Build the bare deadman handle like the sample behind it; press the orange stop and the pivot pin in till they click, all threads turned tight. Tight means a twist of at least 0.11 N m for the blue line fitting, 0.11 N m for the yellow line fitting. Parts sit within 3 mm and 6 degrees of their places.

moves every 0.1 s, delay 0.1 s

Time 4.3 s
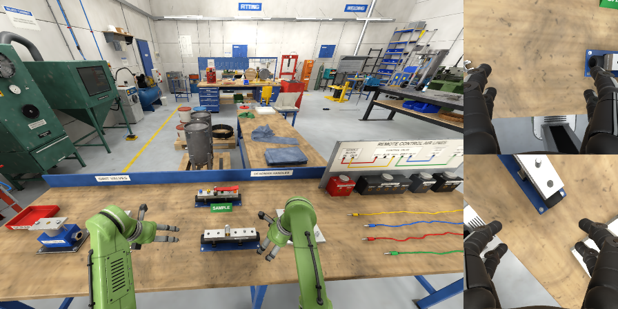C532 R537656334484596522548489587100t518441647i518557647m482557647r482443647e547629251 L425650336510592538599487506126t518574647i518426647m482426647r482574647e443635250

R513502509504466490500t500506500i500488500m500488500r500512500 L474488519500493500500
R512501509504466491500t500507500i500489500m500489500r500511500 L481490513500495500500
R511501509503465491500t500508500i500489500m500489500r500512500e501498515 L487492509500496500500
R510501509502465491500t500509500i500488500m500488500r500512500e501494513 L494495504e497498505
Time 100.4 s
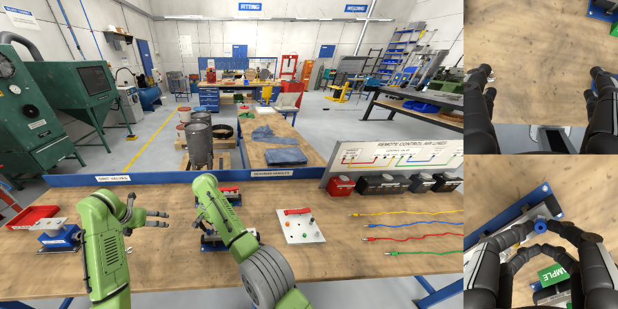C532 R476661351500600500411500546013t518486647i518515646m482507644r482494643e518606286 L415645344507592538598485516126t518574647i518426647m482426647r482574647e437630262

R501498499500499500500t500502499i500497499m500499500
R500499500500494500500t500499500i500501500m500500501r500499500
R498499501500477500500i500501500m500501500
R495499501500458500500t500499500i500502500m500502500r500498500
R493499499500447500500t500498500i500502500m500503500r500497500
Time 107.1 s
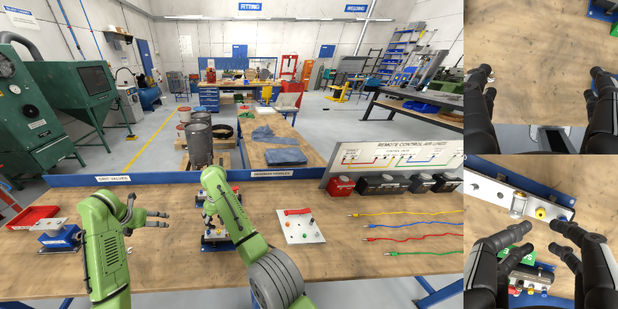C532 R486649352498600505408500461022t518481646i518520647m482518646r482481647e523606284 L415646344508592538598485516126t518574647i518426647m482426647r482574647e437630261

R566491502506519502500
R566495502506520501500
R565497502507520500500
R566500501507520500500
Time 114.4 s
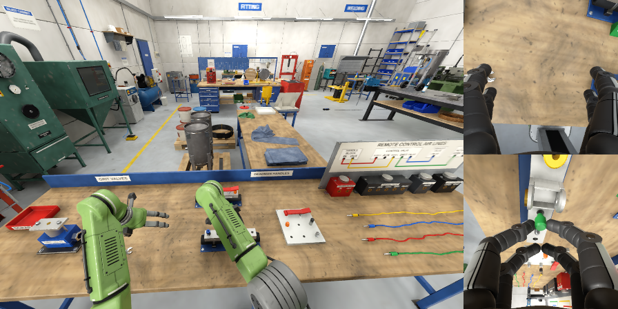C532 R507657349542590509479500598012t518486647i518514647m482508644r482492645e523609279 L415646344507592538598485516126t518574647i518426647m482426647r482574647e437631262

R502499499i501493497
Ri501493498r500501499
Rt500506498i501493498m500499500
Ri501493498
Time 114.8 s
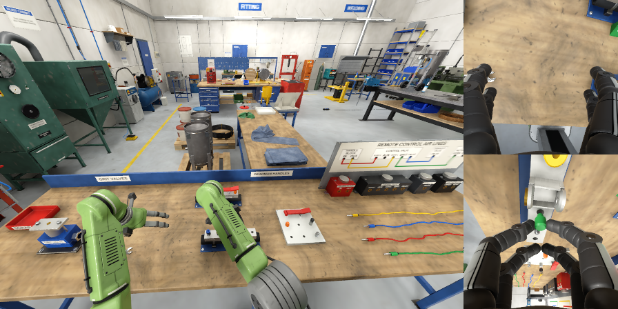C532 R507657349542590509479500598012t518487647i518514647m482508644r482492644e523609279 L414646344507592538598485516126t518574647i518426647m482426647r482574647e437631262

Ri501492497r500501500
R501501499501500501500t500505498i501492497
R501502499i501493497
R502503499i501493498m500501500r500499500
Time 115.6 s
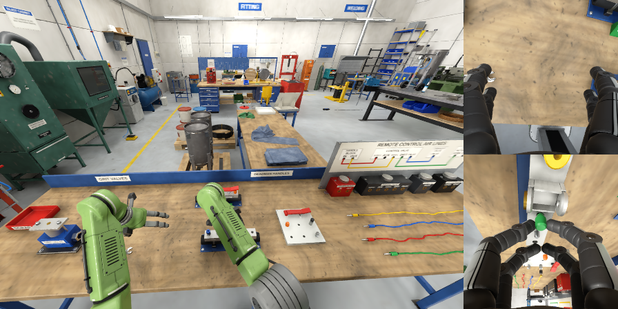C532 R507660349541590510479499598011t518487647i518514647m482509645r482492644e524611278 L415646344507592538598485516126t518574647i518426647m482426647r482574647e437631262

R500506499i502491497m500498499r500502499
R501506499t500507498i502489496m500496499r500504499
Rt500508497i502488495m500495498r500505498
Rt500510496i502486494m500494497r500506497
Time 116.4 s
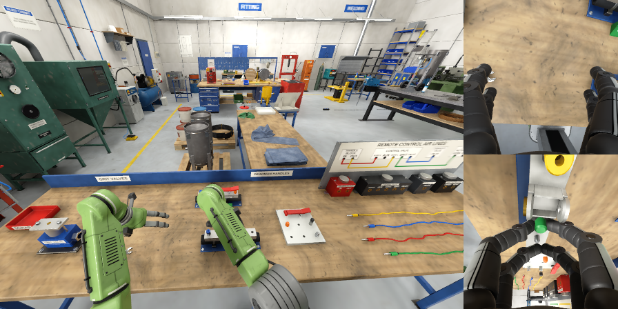C532 R507661349541591510479499598011t518487647i518514646m482506644r482494644e524612278 L415646344507592538598485516126t518574647i518426647m482426647r482574647e437631262

Ri500501500m500501500r500499500
Rt500498500i500501500m500502500r500498500
Rt500498500i500502500m500502500r500498500
Rt500497500i500503500m500503500r500497500
Rt500495500i500505499m500504500r500496500
Rt500495500
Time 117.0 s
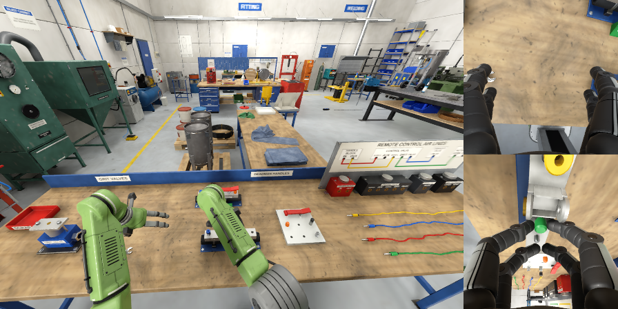C532 R507662349541591510479499598015t518485646i518516647m482509644r482491644e524612278 L415646344507592538598485516126t518574647i518426647m482426647r482574647e437631262

Rt500495501
Rt500498500i500500501m500503500r500497500
R501497500499498503500t500501500i500499501r500498501
R502493500497495508500
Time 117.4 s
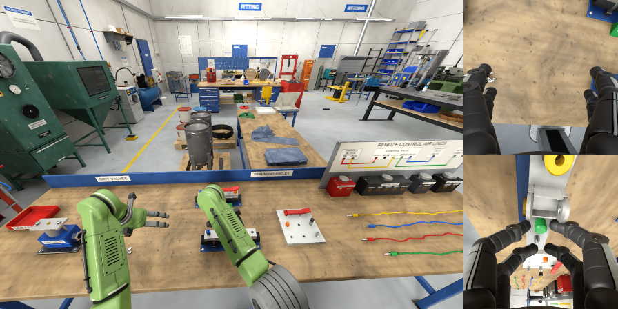C532 R507662349541591510478499598024t518480647i518519646m482513644r482487644e524612278 L415646344507592538598485516126t518574647i518426647m482426647r482574647e437631262

R504490501496493513500i500499500m500502501r500498501
R505491501495491516500m500503501r500497501
R504493501494491516500m500503502r500496501
R503495501495492514500m500503501
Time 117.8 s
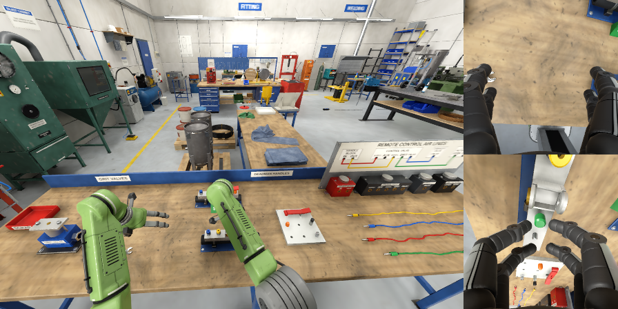C532 R508659349523597508468500595022t518481646i518519646m482516645r482485645e529611277 L415646344507592538598485516126t518574647i518426647m482426647r482574647e437631262

R502497501497495510500m500502501
Rr500498501
hold
Rm500501500
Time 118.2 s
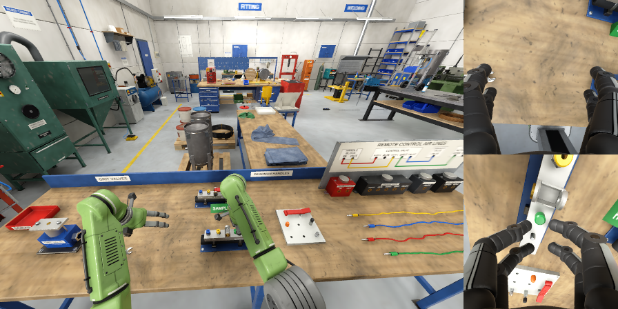C532 R508658350511599505462499593022t518481646i518519646m482518646r482482646e531611277 L414646344507592538598485516126t518574647i518426647m482426647r482574647e437631262

hold
Rt500505500i500495500m500495500r500505500
Rm500496500
Rt500505500i500495500m500495500r500505500
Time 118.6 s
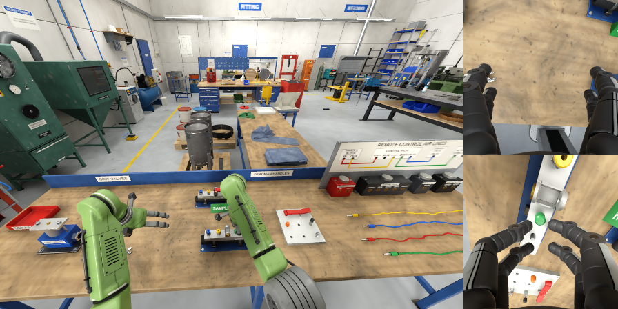C532 R508658350511599505462499593015t518485647i518515647m482516646r482484647e531611277 L414646344507592538598485516126t518574647i518426647m482426647r482574647e437631262

Rt500505500i500495500m500495500r500505500
Rt500505500i500495500r500505500
Rt500505500i500495500m500495500r500505500
Rt500505500i500495500m500495500r500505500
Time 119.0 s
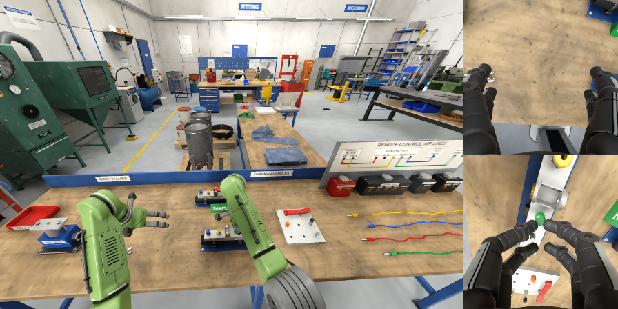C532 R508658350511599505462499593005t518490647i518511647m482511647r482489647e532611277 L414646344507592538598485516126t518574647i518426647m482426647r482574647e437631262

Rt500505500i500495500m500495500r500505500
Ri500495500m500495500r500505500
Rt500509496i500486494m500487494r500514494
R501501499t500515492i500478488m500479489r500522488
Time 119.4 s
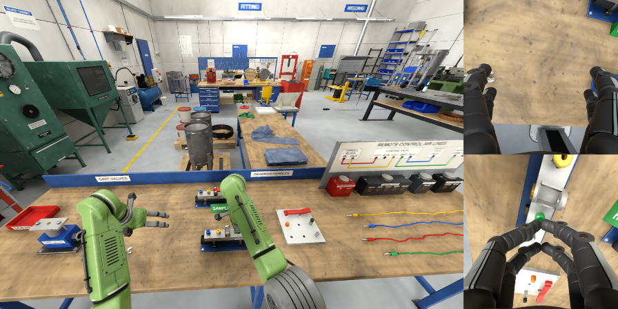C532 R508658350511599505462499593000t518494647i518506647m482506647r482494647e531611277 L414646344507592538598485516126t518574647i518426647m482426647r482574647e437631262

R501504499t500508496i500488494m500489495r500511494
R501508498t500503499i500495498m500496498r500505498
R502513496t500506497i500491496m500492496r500508496
R503518495t500507497m500491496r500509496
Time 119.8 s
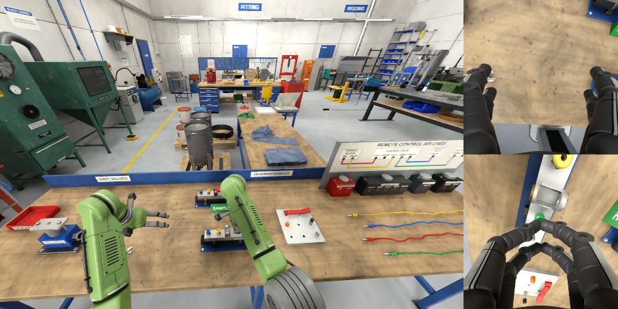C532 R507659350510599506462498593000t518494647i518506646m482506647r482494647e532612278 L414646344507592538598485516126t518574647i518426647m482426647r482574647e437631262

R504521495
R504521495
hold
hold
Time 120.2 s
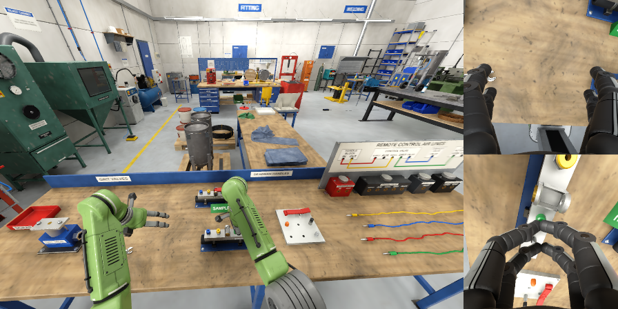C532 R508660351509599507462497593000t518495646i518506644m482506646r482495647e532613278 L414646345507592539598486516126t518574647i518426647m482426647r482574647e437631263

hold
R502513498t501504499i500493499m500493497r500507497
R502505499t501496500i500503501m500502499r500497499
R502496500498499497500t501486501i500513502m500513500r500487500
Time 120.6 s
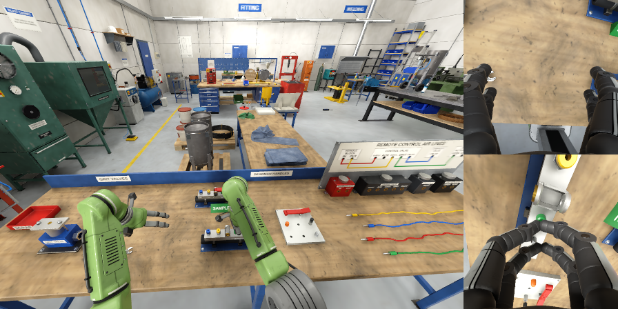C532 R508660350509599506463498593000t518495646i518506644m482506646r482494647e532613277 L414646345507592539598485516126t518574647i518426647m482426647r482574647e437631263

R504487502499498497500t500484500i500517502m500516500r500484500
R515480506501492497500i500517502m500513501
R530480508503486496500i500508501
R545486512504479494500e512512500 Le500499500
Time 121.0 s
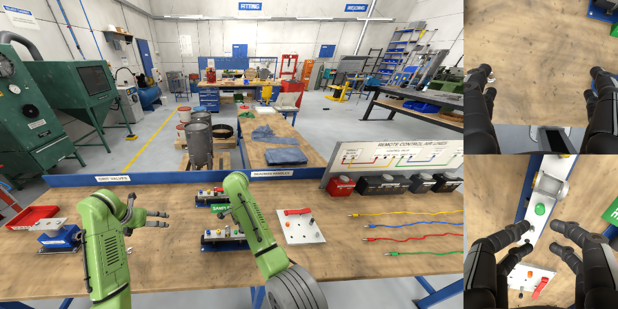C532 R512655351512599506455500590028t518478646i518522646m482521646r482479646e532610277 L415646344507592538598485516126t518574647i518426647m482426647r482574647e437631261

R554491516505475493500
R558497518505472493500
R559499518506471494500
R560505517507471494500
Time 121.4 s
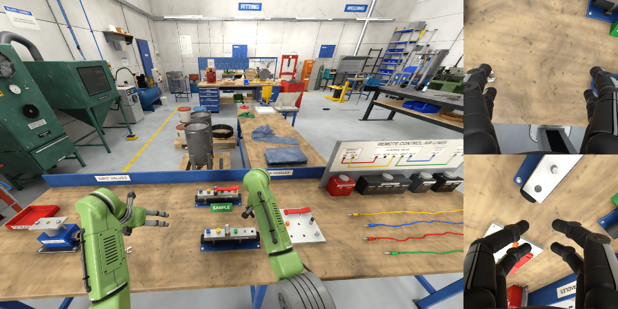C532 R533651359516597518427499568030t518478646i518523647m482522647r482478647e538615277 L414645344507592538598485516126t518574647i518426647m482426647r482574647e437629262

R560508516508471495500
R558514515508472495500
R555519515508473496500
R545524512507478497500
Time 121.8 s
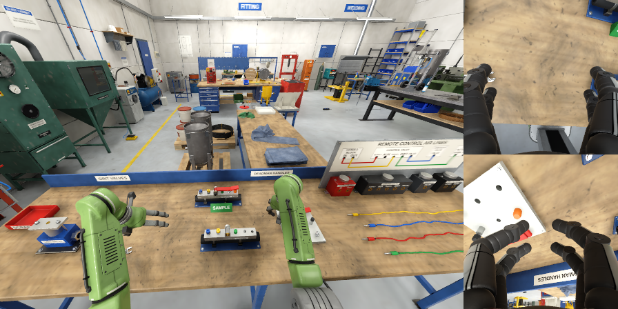C532 R557655366511594533406499534030t518478646i518523647m482522647r482478647e547625274 L414645344507592538598485516126t518574647i518426647m482426647r482574647e437630262

R534527509506484499500
R520525505504490499500
R508520502
R501511500
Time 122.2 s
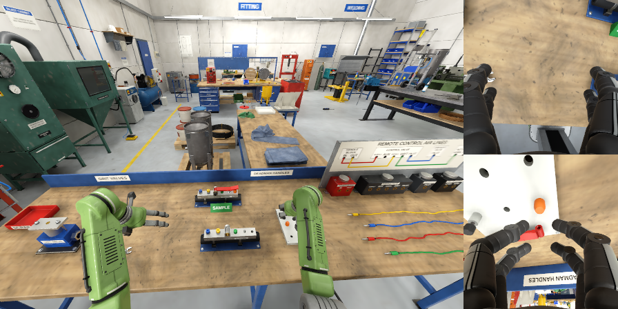C532 R569665369505591541401500514030t518477646i518523647m482522647r482478647e552632272 L414645344507592538598486516126t518574647i518426647m482426647r482574647e436630262

R500504499501500500500
hold
hold
R499504499
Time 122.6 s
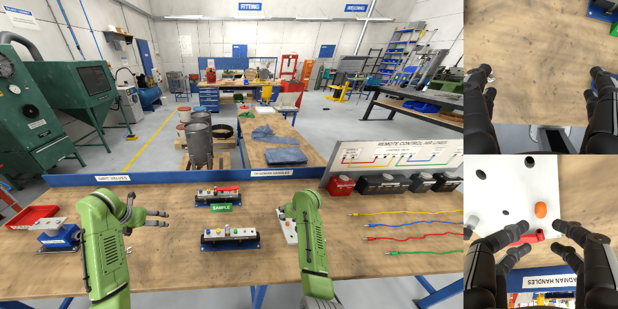C532 R569667369505591542401500513030t518477646i518523647m482522647r482478647e553633271 L414645344507592538598486516126t518574647i518426647m482426647r482574647e437630262

R499510499
R499513499
R499512499
R500512499
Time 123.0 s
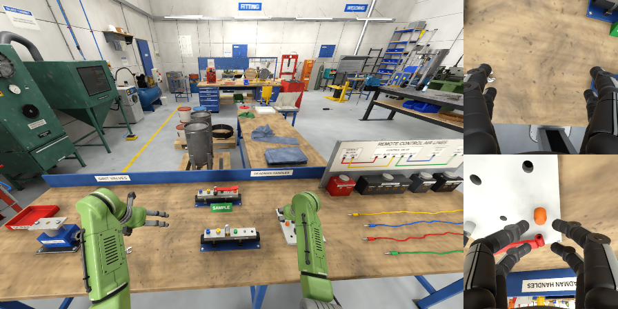C532 R569672369505591542401499513030t518477646i518523647m482522647r482478647e552635270 L414645344507592538598486516126t518574647i518426647m482426647r482574647e437630262

R500510499
R500506499
hold
hold
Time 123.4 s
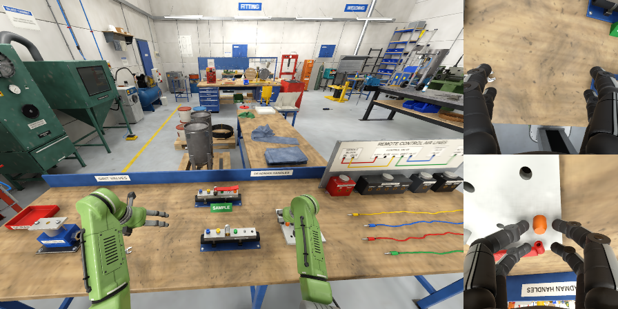C532 R569674370505591542401499513029t518477646i518523647m482522647r482478647e552636269 L414645344507592538598486516126t518574647i518426647m482426647r482574647e437630262

Rt500505500i500494500m500495500r500505500
Rt500510500i500489500r500510500
Rm500495500r500505500
Rt500504500i500494500m500495500r500505500
Rt500499500i500499500m500495500r500503500
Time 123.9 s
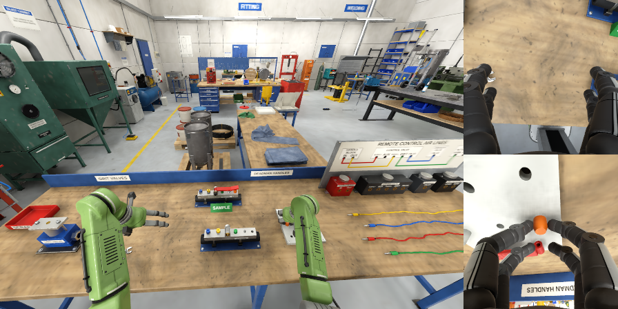C532 R569674369505591542401499513016t518484647i518516647m482518647r482485647e552636269 L414645344507592538598486516126t518574647i518426647m482426647r482574647e437630262

Rt500503499i500495498m500497499r500504499
Rt500508497i500489496m500492497r500509497
Rt500513495i500483493m500487494r500514494
Rt500513495i500482493m500488494r500513494
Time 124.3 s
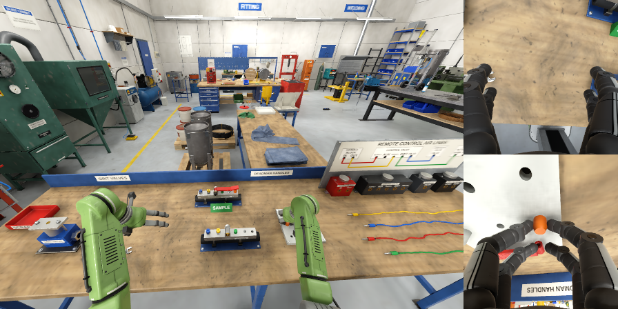C532 R569674369505591542401499513015t518484647i518515647m482512646r482489646e552636269 L414645344507592538598486516126t518574647i518426647m482426647r482574647e437630262

Rt500513495i500482493m500491496
R500496499
R500489499
R498478499500499500500t500511496i500484494m500495498r500505498
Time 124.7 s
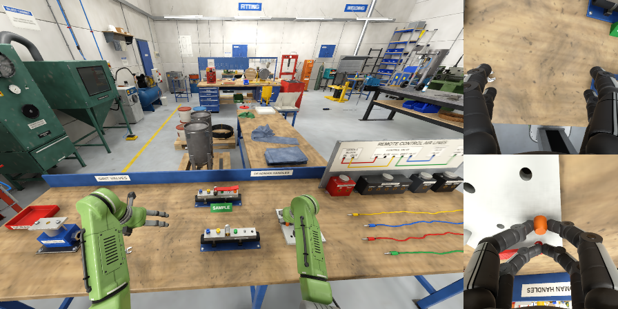C532 R569674369505591542401500513013t518485647i518515647m482507643r482495643e552636269 L414645344507592538598486516126t518574647i518426647m482426647r482574647e437630262

R494469497500497500500t500507497i500489496m500499500r500500501
R484463493500493500500t500506498i500491497m500501501r500498501
R469461488500488500500t500507498i500490497r500500499e494492498
R455465483500484500500t500509497i500488496m500498499r500502498e491495495
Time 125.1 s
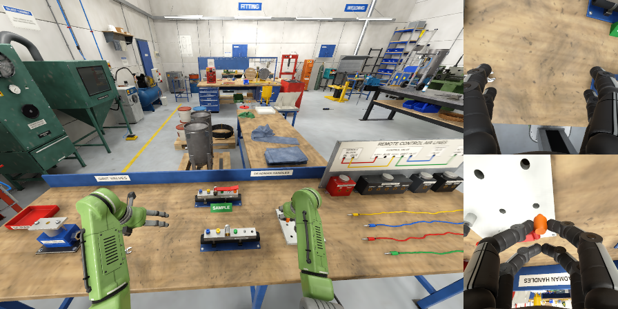C532 R566663368503591542400500509014t518485647i518515647m482508644r482494644e552632270 L414645344507592538598486516126t518574647i518426647m482426647r482574647e437630262

R445473480500481500500t500510496i500486495m500496498r500504498
R441483478500478500500t500511496i500485494m500494497r500505498
R439491477499477500500t500512495i500483493m500493497r500507497
R442499477499478500500t500513494i500481492m500492496r500508496
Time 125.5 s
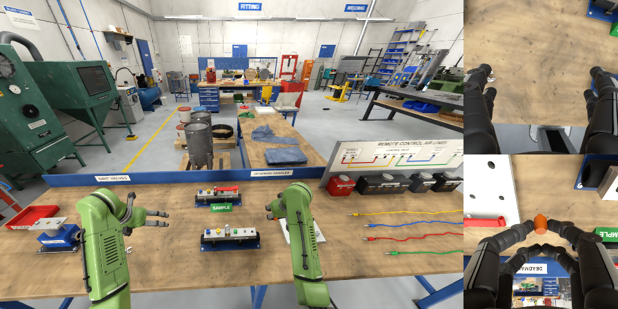C532 R545652361493590542401500484013t518485647i518515647m482507644r482494643e548631266 L414645344507592538598486516126t518574647i518426647m482426647r482574647e437630262

R447506480499480501500
R459511484500484501500
R474513490500490501500t500512495r500507497
R487512494500495501500t500511496i500483493m500494498r500506498
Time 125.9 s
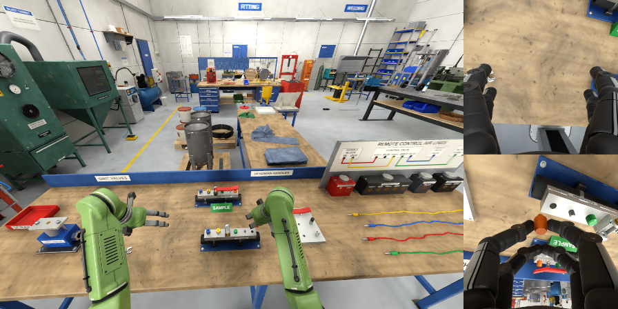C532 R522654353482591538410501456013t518486646i518515647m482507643r482495643e544633261 L414645344507592538598486516126t518574647i518426647m482426647r482574647e437630262

Rt500507497i500488496m500499500r500501500
Rt500506498i500490497m500502501r500499501
Rm500501500
hold
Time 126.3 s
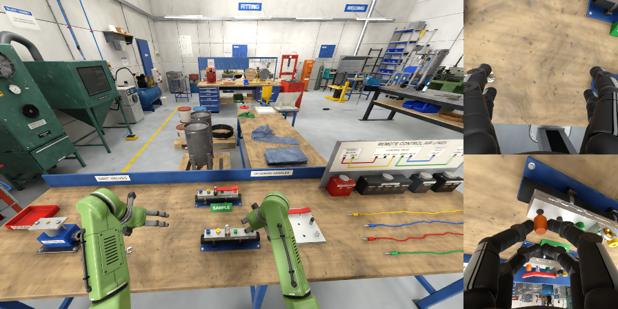C532 R520656352481591538411500454014t518485647i518515647m482508644r482494644e544633260 L414645344507592538598486516126t518574647i518426647m482426647r482574647e437630262

R501500499499500501500
R501502499498500501500
R501504499
R501505499499500501500
